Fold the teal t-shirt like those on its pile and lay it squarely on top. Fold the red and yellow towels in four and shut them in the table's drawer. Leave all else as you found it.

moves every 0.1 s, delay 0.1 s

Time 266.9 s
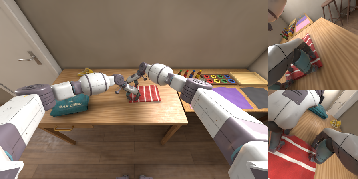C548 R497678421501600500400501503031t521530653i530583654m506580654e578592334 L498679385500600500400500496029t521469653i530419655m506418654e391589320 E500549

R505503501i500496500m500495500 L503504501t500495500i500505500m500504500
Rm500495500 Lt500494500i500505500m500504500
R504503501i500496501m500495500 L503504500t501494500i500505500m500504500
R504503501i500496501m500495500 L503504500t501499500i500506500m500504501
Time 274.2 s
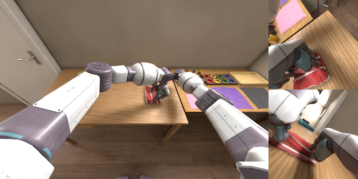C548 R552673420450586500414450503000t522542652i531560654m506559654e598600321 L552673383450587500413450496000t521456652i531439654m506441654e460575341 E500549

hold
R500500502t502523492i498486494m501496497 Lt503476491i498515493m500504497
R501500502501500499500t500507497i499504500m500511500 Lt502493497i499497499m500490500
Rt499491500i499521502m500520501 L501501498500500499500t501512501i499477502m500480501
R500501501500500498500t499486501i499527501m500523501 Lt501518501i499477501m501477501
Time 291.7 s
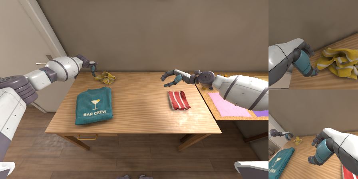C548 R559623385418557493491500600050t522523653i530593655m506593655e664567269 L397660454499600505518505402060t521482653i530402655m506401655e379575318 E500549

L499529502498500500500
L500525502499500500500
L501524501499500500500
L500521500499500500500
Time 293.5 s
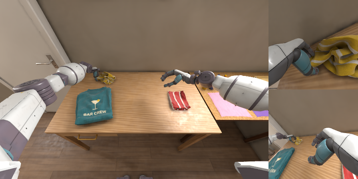C548 R559623385418557493491500600050t522523653i530593655m506593655e664567269 L397678455500600500517500401053t521479654i530405655m506405655e392584322 E500549

Lt500495500i500505500m500506500
Lt500496500i500505500m500506500
Lt500496500i500505500m500506500
Lt500495500i500505500m500506500
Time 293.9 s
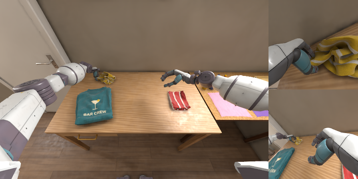C548 R559623385418557493491500600050t522523653i530593655m506593655e664567269 L397678456500600500517500401041t521473654i530411655m506412655e392584322 E500549

Lt500495500i500505500m500506500
Lt500495500i500506500m500506500
Lt500495500i500506500m500506500
Lt500495500i500506500m500506500
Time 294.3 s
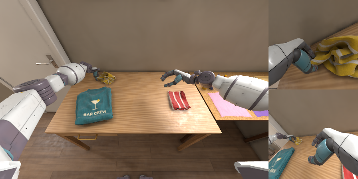C548 R559623385418557493491500600050t522523653i530593655m506593655e664567269 L397678455500600500517500401029t521468654i530418655m506420655e392584322 E500549

Lt500495500i500506500m500506500
Lt500494500i500506500m500506500
Lt500494500i500506500m500506500
Lt500494500i500506500m500506500
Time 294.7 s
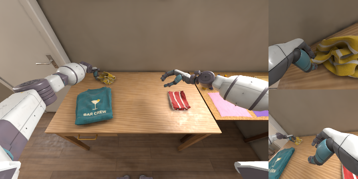C548 R559623385418557493491500600050t522523653i530593655m506593655e664567269 L397678455500600500517500401015t522462654i530425655m506427655e392584322 E500549

Lt500494500i500506500m500506500
Lt500494499i500506499m500506499
Lt500494499i500507499m500506499
Lt500494500i500506500m500506500
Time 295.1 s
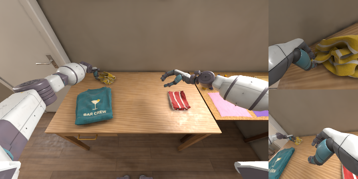C548 R559623385418557493491500600050t522523653i530593655m506593655e664567269 L397678456500600500517500401001t522455653i530432655m506435655e392584322 E500549

Li500505500m500504500
Lt500494500i500506499
Lt500495499i500505499
Lt501484495i499511496m500505498
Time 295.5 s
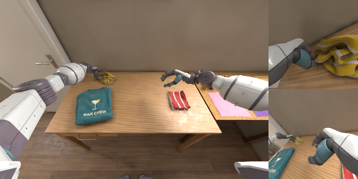C548 R559623385418557493491500600050t522523653i530593655m506593655e664567269 L397678456500600500517501401000t521454655i530434656m506438655e392584322 E500549

Lt502473490i499519493m501508496
Lt504464484i498523489m501511494
hold
hold
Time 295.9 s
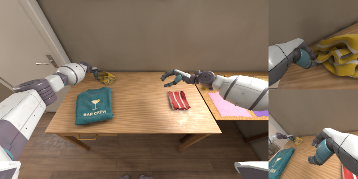C548 R559623385418557493491500600050t522523653i530593655m506593655e664567269 L397678456500600500517501401000t522452654i532437655m506441654e392584322 E500549

Li496523490
hold
hold
hold
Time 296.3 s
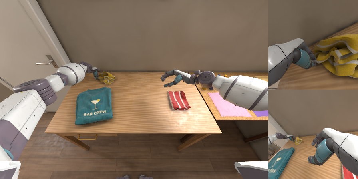C548 R559623385418557493491500600050t522523653i530593655m506593655e664567269 L397678456500600500517500401000t520452654i530436655m506442654e392584322 E500549

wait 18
L501491500
L502480499502500500500
L504469499503500500500e477484493
L506466498503501500500e477482493
L509462498503501500500e479482493
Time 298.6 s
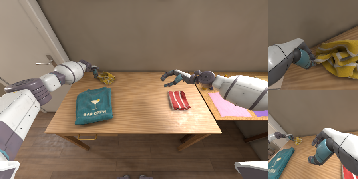C548 R559623385418557493491500600050t522523653i530593655m506593655e664567269 L398671455499600503517503402000t520452654i530436655m506442653e386581320 E500549

L511460498504501501500e480483491
L513456499504502501500e481483492
L515457498504503500500e483484493
L517458497504503500500e485485494
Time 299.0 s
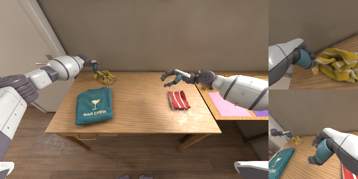C548 R559623385418557493491500600050t522523653i530593655m506593655e664567269 L402654455498600509515509402000t520452654i530436655m506442653e378574317 E500549

L519456498504502500500e487484495
L521458497504502500500e490486496
L523463497504502500500e493488497
L523465497504502500500e495489499
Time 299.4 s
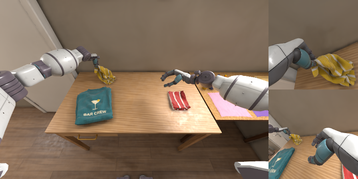C548 R559623385418557492491500600050t522523653i530593655m506593655e664567269 L410637454498599515512515402000t520452654i530437655m506442653e372567315 E500549

L521468498503502500500
L518475497502502500500i499522490
L516479498502501500500
L510487499
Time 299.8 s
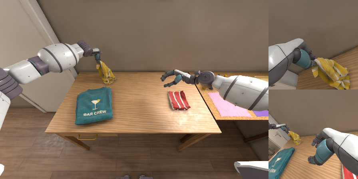C548 R558623385418557492491500600050t522523653i530593655m506593655e664567270 L418624454498598520509520402000t519452654i530437655m506442653e370564314 E500549

hold
hold
Lt506466486
hold
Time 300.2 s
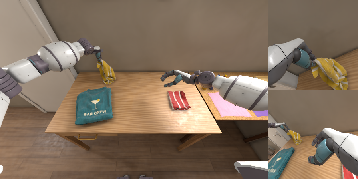C548 R558623385418557493491500600050t522523653i530593655m506593655e664567270 L421621453498598521509521403000t519452654i530437655m506441654e370563315 E500549

hold
hold
hold
hold
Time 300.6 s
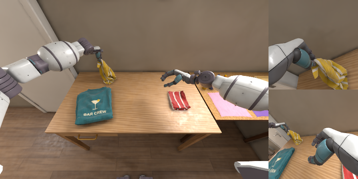C548 R559623385418557493491500600050t522523653i530593655m506593655e664567270 L421621453498598521509521403000t519452654i530437655m506441654e370563315 E500549

hold
hold
hold
hold
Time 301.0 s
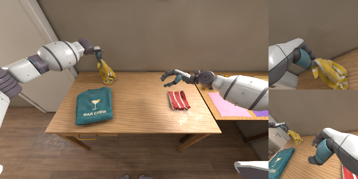C548 R559623385418557493491500600050t522523653i530593655m506593655e664567270 L421621453498598521509521403000t519451654i530437655m505441654e370563314 E500549

hold
hold
hold
hold
hold
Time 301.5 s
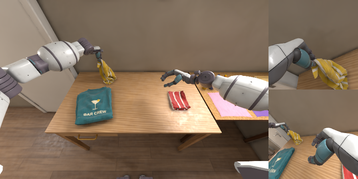C548 R559623385418557493491500600050t522523653i530593655m506593655e664567270 L421621453498598521509521403000t519451654i530437655m505441654e370563314 E500549

hold
hold
hold
hold
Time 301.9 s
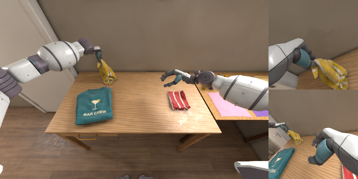C548 R559623385418557493491500600050t522523653i530593655m506593655e664567270 L421621453498598521509521403000t519451654i530437655m505441654e370563314 E500549

hold
L503490500501501500500
L506480501
L509472501502501500500
L511472499502502500500e498488502
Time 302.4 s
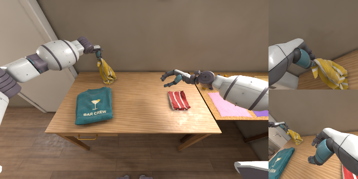C548 R559623385418557492491500600050t522523653i530593655m506593655e664567269 L422618453498598521508521403000t518451654i530437655m505441654e370562314 E500549

L512471498502502500500
L513467499502502500500
L515465498503502500500
L516464497503502501500
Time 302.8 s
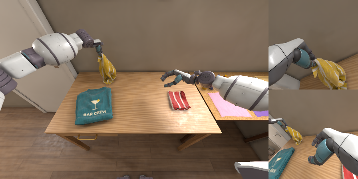C548 R559623384418557493491500600050t522523653i530593655m506593655e664567269 L427604453499597525506525403000t518451654i530437655m505441654e369557315 E500549

L519464496503502500500e501486503
L521463496503502500500e502485504
L523462495503502500500e502486504
L524464494503502500500e503488505
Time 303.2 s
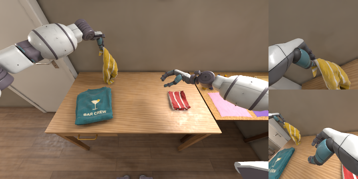C548 R559623385418557493491500600050t522523653i530593655m506593655e664567269 L434589452499596529503529404000t518451654i530437655m505441654e370552316 E500549

L526464493503502500500e504488505
L528464492503502500500e506488505
L531465492503503500500e508488507
L535467490503503500500e510488509
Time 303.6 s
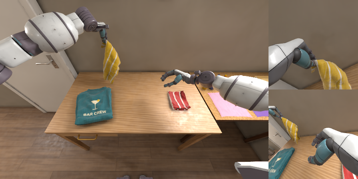C548 R559623385418557493491500600050t522523653i530593655m506593655e664567269 L445574450500594533501533406000t518451654i529437655m505441654e371547318 E500549

L540468488503503500500e512489511
L544466486503503500500e514488512
L545467484502504500500e515487512
L545470481502504500500e516488511
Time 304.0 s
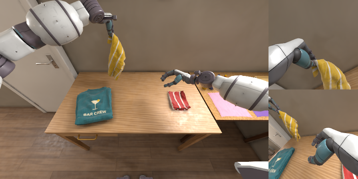C548 R558623385418557492491500600050t522523653i530593655m506593655e664567269 L458562446501593537497537407000t518451654i529437655m505441654e376542322 E500549

L541475478502503500500e513489509
L537479476503503500500e511491507
L530485475502503500500e506494504
L524488473502503500500e502495501
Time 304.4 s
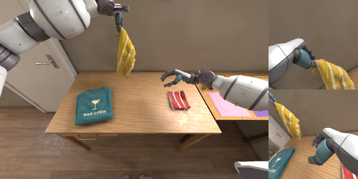C548 R558623385418557492491500600050t522523653i530593655m506593655e664567269 L478550437503591541492541409000t518452654i529437655m505441654e381538326 E500549

L519490471501503500500e499496499
L516493468500503500500e497497498
L515494466e497496498
L514495465499502500500e497496498
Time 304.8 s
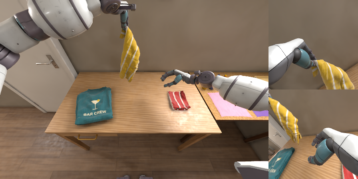C548 R559623385418557492491500600050t522523653i530593655m506593655e664567269 L486546427504590542489543410000t518452654i529437655m505441654e381536326 E500549

L513496465499502500500e496497498
L512497466500502500500e496497497
L510498467500502500500e496497497
L508498468499502500500e496497497
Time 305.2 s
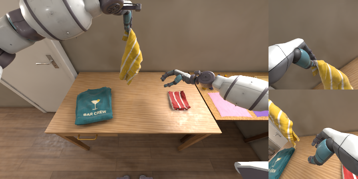C548 R559623385418557492491500600050t522523653i530593655m506593655e664567269 L492544412506590542487543410000t518452654i529437655m505441654e380535325 E500549

L506500470e496498497
L505500474499501500500e497498498
L504499484
hold
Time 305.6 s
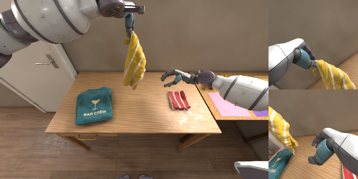C548 R559623385418557493491500600050t522523653i530593655m506593655e664567270 L495543399507590542485543411000t518452654i529437655m505441654e378534324 E500549

hold
hold
hold
hold
